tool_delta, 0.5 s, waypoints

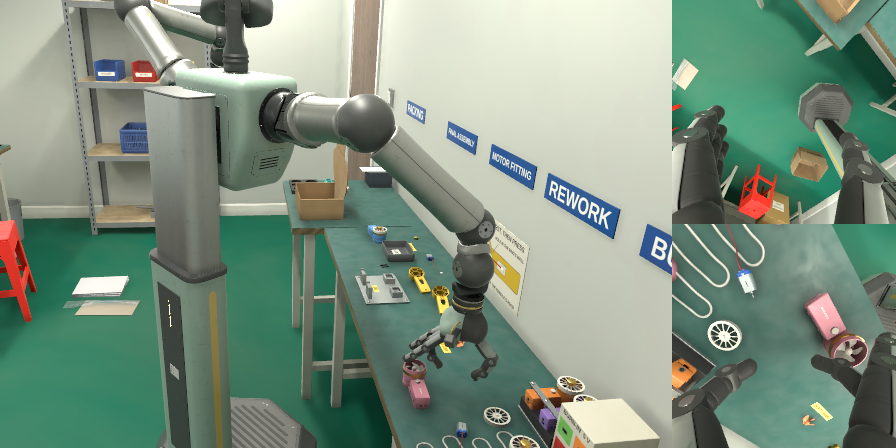R 271 655 916, -2 100 1, -89 -2 45, 58, tips 0 -38 135, 23 100 132, 0 37 137, -23 102 129. L -388 351 1909, 0 100 0, 71 0 -71, 126, tips 0 76 145, 23 -74 147, 0 -74 147, -23 -74 147. Base. Camera 727, 1 35 94, 100 -4 0

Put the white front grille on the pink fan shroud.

R512409523503499560499t500500500i500503497m500500500r500500500 L500500500 B500500500
